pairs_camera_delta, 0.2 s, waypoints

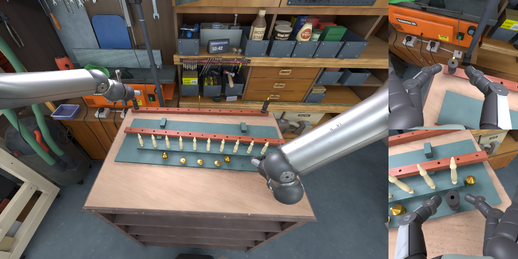R 281 120 658, 19 -14 97, 97 18 -16, 41, tips 0 -30 145, 23 103 129, 0 29 147, -23 101 130. L -322 -174 836, -11 -14 98, 99 -11 10, 41, tips 0 30 145, 23 -102 129, 0 -29 147, -23 -103 129. Base. Head 3 48. Camera 647, 0 -67 -74

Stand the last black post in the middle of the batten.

R: position x=-1 y=+0 z=+0 rotation rx=-0.1 ry=-0.1 rz=+0.0 grip=-4 thumb thumb_x=+0 thumb_y=+2 thumb_z=+0 index index_x=+0 index_y=+0 index_z=+0 middle middle_x=+0 middle_y=-3 middle_z=+0 ring ring_x=+0 ring_y=+2 ring_z=-1 | L: position x=+0 y=+0 z=+0 grip=+1 thumb thumb_x=+0 thumb_y=+0 thumb_z=+0 index index_x=+0 index_y=+0 index_z=+0 middle middle_x=+0 middle_y=+0 middle_z=+0 ring ring_x=+0 ring_y=+0 ring_z=+0 | base forward=+0 left=+0 turn_left=+0.0
